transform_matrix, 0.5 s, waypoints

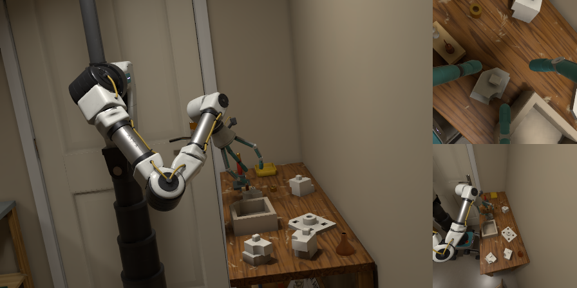R 441 36 132, 44 24 -86, 47 -88 -1, 69, tips 0 -40 199, 36 21 200, -36 21 200. Base. Camera 615 -1560 633, -17 96 -23, 98 14 -12
matrix: 0.766 0.468 0.441 0.441 0.399 -0.884 0.244 0.036 0.504 -0.011 -0.864 0.132; gripper: 0.069; thumb: 0.000 -0.040 0.199; index: 0.036 0.021 0.200; middle: -0.036 0.021 0.200
base: 0.000 0.000 0.000

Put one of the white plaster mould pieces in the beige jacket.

matrix: 0.775 0.467 0.425 0.438 0.402 -0.884 0.237 0.039 0.487 -0.013 -0.873 0.127; gripper: 0.065; thumb: 0.000 -0.039 0.199; index: 0.034 0.019 0.199; middle: -0.033 0.019 0.199
